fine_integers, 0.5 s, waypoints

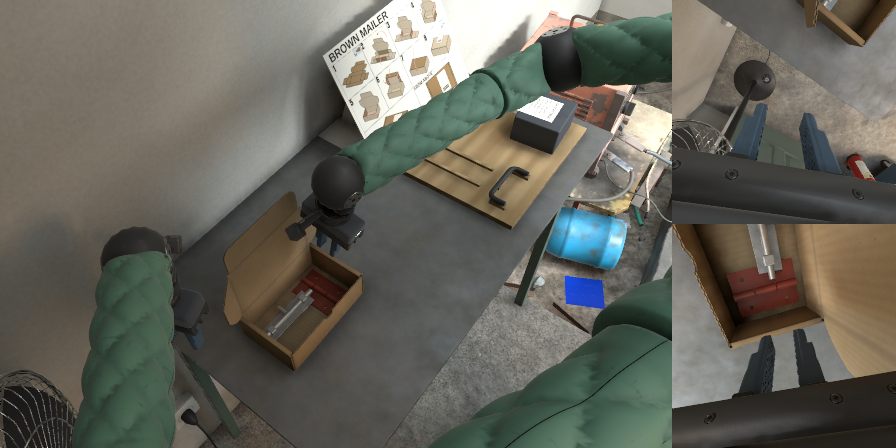R 658 283 132, 18 3 -98, 97 16 18, 21. L 627 605 230, -3 -1 -100, -87 -49 3, 35. Camera 125 672 1041, 49 -38 -79, -67 -74 -6
65850,28348,13249,19461,23046,2154,2108,62743,60479,22983,26945,-15772,-329,3516

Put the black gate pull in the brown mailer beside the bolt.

65698,16056,13823,19639,23269,1743,2808,62711,60553,22970,26946,-15762,-335,3516
